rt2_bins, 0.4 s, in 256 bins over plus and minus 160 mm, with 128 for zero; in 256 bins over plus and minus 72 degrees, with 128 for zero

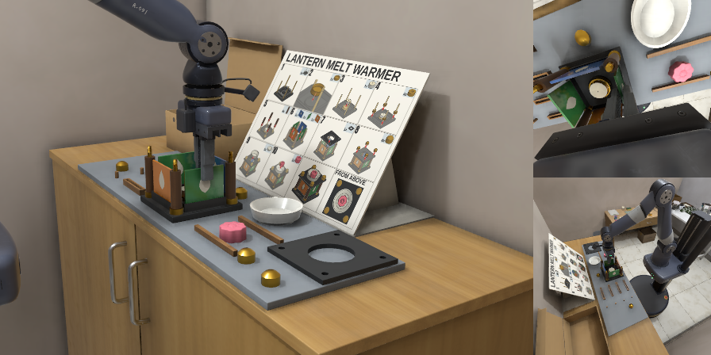R 487 -83 89, -1 0 -100, 0 -100 0, 8. Base. Camera -37 -1075 414, 53 80 -29, 84 -55 1

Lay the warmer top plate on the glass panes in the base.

0 128 127 154 128 128 128 234 128 128 128
